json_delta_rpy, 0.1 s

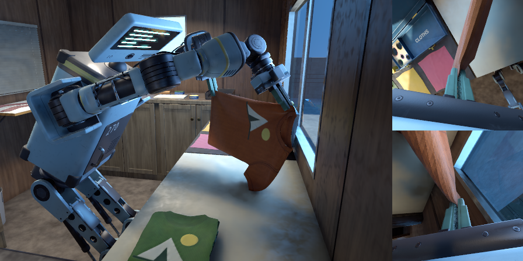R 749 -172 1104, 54 -25 -80, 72 63 29, 4. L 498 121 1101, 22 19 -96, -73 -62 -29, 4. Base. Camera 604 -1037 1256, -15 95 -27, 99 16 -1

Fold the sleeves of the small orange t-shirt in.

{"right": {"position": {"x": -0.6, "y": -8.9, "z": 5.3}, "rotation": {"roll": 0.5, "pitch": -1.1, "yaw": -3.1}, "grip": 0.02}, "left": {"position": {"x": 15.2, "y": 3.7, "z": 5.8}, "rotation": {"roll": 0.5, "pitch": -0.9, "yaw": -2.9}, "grip": 0.00}}
